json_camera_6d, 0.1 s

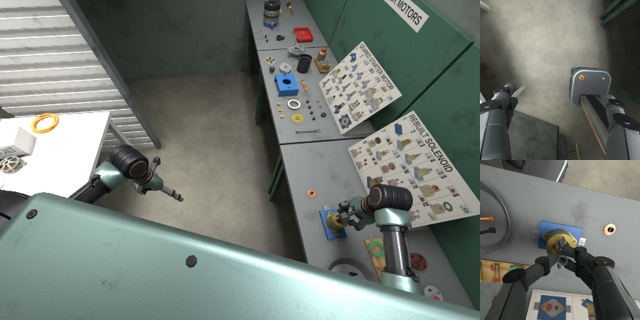R 390 210 724, -1 47 88, -33 -84 44, 6, tips 0 -12 145, 12 11 147, -12 12 146. L -288 122 717, 0 50 86, 97 21 -12, 126, tips 0 75 145, 12 -74 147, -12 -74 147. Base. Camera 1660, 0 -50 -86
{"right": {"position": [0.390, 0.210, 0.724], "rotation": [-0.945, 0.285, -0.159, -0.326, -0.836, 0.442], "gripper": 0.006, "thumb": [0.000, -0.012, 0.145], "index": [0.012, 0.011, 0.147], "middle": [-0.012, 0.012, 0.146]}, "left": {"position": [-0.288, 0.122, 0.717], "rotation": [0.245, -0.838, 0.487, 0.969, 0.213, -0.122], "gripper": 0.126, "thumb": [0.000, 0.075, 0.145], "index": [0.012, -0.074, 0.147], "middle": [-0.012, -0.074, 0.147]}, "base": [0.000, 0.000, 0.000]}

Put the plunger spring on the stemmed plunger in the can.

{"right": {"position": [0.390, 0.216, 0.735], "rotation": [-0.945, 0.290, -0.150, -0.326, -0.838, 0.438], "gripper": 0.000, "thumb": [0.000, -0.007, 0.143], "index": [0.012, 0.007, 0.145], "middle": [-0.012, 0.008, 0.145]}, "left": {"position": [-0.288, 0.122, 0.717], "rotation": [0.245, -0.839, 0.487, 0.969, 0.213, -0.122], "gripper": 0.126, "thumb": [0.000, 0.075, 0.145], "index": [0.012, -0.074, 0.147], "middle": [-0.012, -0.074, 0.147]}, "base": [0.000, 0.000, 0.000]}
